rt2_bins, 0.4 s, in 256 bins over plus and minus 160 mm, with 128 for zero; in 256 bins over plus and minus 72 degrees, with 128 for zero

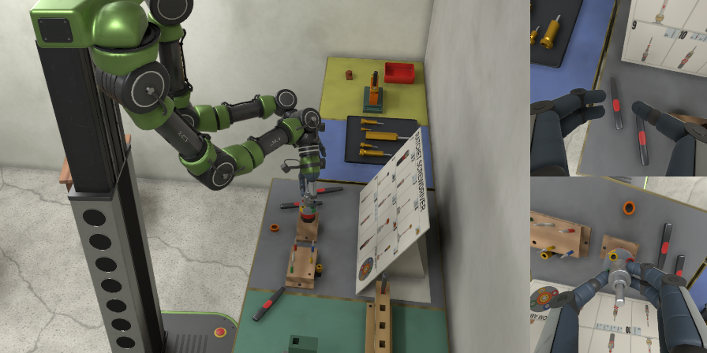R 473 83 1002, 0 0 -100, -24 97 0, 21, tips 0 -20 145, 12 18 146, -12 18 147. L 522 280 983, 58 0 -82, 0 -100 0, 32, tips 0 25 130, 12 -24 131, -12 -24 131. Base. Camera 424 -1361 2223, -4 78 -62, 100 4 -2

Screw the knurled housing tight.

0 128 128 128 128 128 163 197 128 118 130 128 136 130 128 137 130 128 128 128 128 128 128 190 128 128 128 128 128 128 128 128 128 128 128 128
